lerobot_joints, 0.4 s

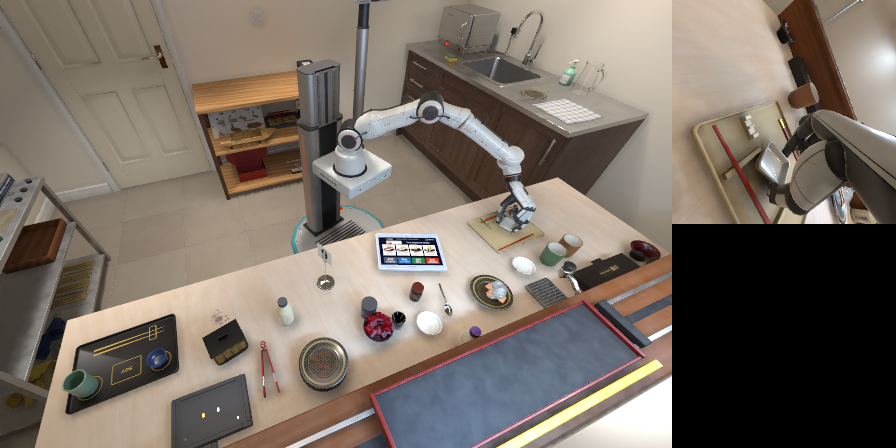R joints -36 56 65 -68 57 42, 753 328 27, 1 -40 -91, 100 5 -1, 30, tips 22 30 176, 21 101 178, 9 62 92, -14 59 82, -31 58 75. Torso joints 423. Base. Camera 957 -861 985, -53 45 -72, 65 76 0
{"j1.pos": -36.0, "j2.pos": 56.5, "j3.pos": 64.7, "j4.pos": -67.5, "j5.pos": 57.1, "j6.pos": 42.3, "grip.pos": 22, "thumb_x.pos": 21.5, "thumb_y.pos": 29.9, "thumb_z.pos": 176.3, "index_x.pos": 21.4, "index_y.pos": 100.8, "index_z.pos": 178.1, "middle_x.pos": 9.4, "middle_y.pos": 61.5, "middle_z.pos": 91.9, "ring_x.pos": -14.2, "ring_y.pos": 58.5, "ring_z.pos": 82.4, "little_x.pos": -30.5, "little_y.pos": 58.4, "little_z.pos": 74.6, "t1.pos": 423.2, "forward.pos": 0.0, "left.pos": 0.0, "turn_left.pos": 0.0}

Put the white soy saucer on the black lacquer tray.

{"j1.pos": -35.4, "j2.pos": 53.0, "j3.pos": 66.2, "j4.pos": -66.4, "j5.pos": 57.8, "j6.pos": 39.2, "grip.pos": 11, "thumb_x.pos": 22.4, "thumb_y.pos": 40.4, "thumb_z.pos": 175.0, "index_x.pos": 22.9, "index_y.pos": 90.3, "index_z.pos": 176.7, "middle_x.pos": 9.4, "middle_y.pos": 63.9, "middle_z.pos": 88.8, "ring_x.pos": -14.4, "ring_y.pos": 60.9, "ring_z.pos": 79.4, "little_x.pos": -30.3, "little_y.pos": 59.0, "little_z.pos": 72.6, "t1.pos": 423.3, "forward.pos": 0.0, "left.pos": 0.0, "turn_left.pos": 0.0}
